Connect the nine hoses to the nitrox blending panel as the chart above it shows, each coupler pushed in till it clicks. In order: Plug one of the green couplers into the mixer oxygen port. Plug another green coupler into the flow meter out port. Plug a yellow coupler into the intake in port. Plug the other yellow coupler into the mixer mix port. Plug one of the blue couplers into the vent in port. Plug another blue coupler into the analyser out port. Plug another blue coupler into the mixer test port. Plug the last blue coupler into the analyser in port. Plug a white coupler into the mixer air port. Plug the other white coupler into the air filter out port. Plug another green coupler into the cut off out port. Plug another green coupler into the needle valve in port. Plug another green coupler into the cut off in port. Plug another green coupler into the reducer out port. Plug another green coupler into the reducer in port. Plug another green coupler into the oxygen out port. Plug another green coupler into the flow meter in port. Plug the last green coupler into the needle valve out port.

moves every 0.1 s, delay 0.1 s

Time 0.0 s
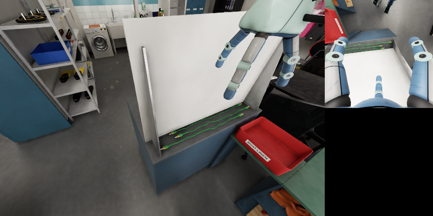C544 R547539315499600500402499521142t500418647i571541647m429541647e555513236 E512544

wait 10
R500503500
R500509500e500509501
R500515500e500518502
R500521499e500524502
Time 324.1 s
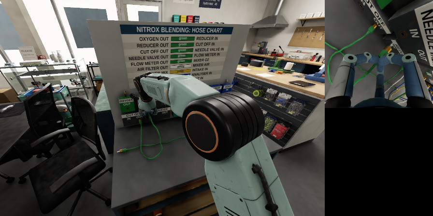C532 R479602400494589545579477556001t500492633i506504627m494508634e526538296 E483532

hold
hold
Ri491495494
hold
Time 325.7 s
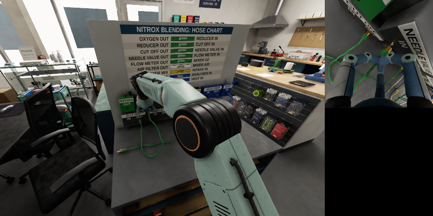C532 R476601406496588548583476551001t500492634i506504628m495509634e522543301 E483532

R499500506t500515488i490495493m519483481
R498501506t500517486i488493490m521482477
R498501507t500519484i487492488m523481474
R498500507t500520483i485492486m524481472
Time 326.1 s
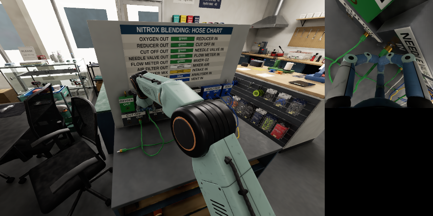C532 R476601407496588547583476551001t500492634i506503628m495509634e521545302 E483532

R498500508i485492487
R497501509
R496501511
R497501510
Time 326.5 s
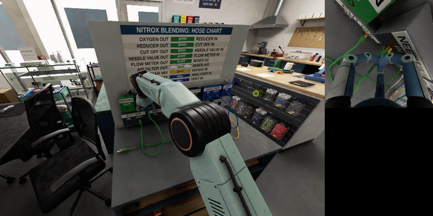C532 R475601410497588547583476551001t500492633i505504627m494509634e520548305 E483532

R497501508
hold
hold
R499501504t500518485i488493490m523483475
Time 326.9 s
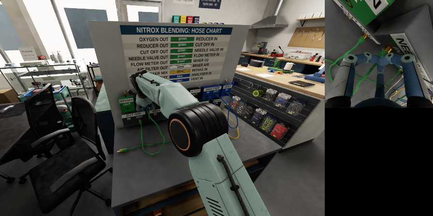C532 R475601410497588547583476551001t500492633i505504627m494509635e519548306 E483532

R500500500500500500500t500505493i498498497m510490487
R500500499t500490499i511506504m492501496
R500500498t500483499i516509505m484506498
R500500496t500482501i518511507m482506500
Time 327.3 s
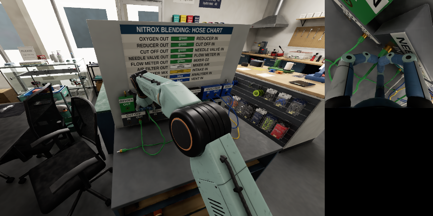C532 R475601409497588547583476551015t500483632i512507629m488510631e520546303 E483532

R501500495t500490501i515509505m488504501
R502499495t500498500i511506503m495500501
R502496494i503501501
R502492492i498499499m501499500
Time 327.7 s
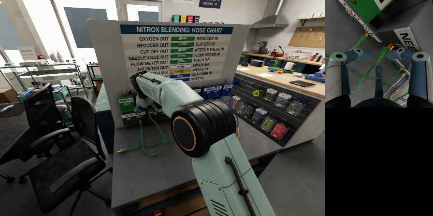C532 R476600406497588547583476551040t500474633i527515634m477513633e521544301 E483532

R503488490i496498499m501500500
R504484488
R504480487
R503479487
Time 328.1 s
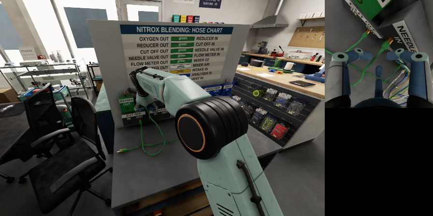C532 R477595402497588547583476551036t500474632i523513633m478513633e523540298 E483532

R502479487500499500500
R501477481500496500500
R500477473500491500500
R497492467500483500500
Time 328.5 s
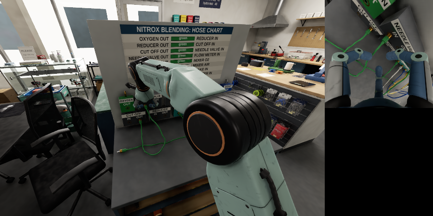C532 R478584393493588548579476556036t500474632i523513633m478513633e528533289 E483532

R493510466500475500500
R487515469500471500500
R482511473500471500500
R479508477500471501500
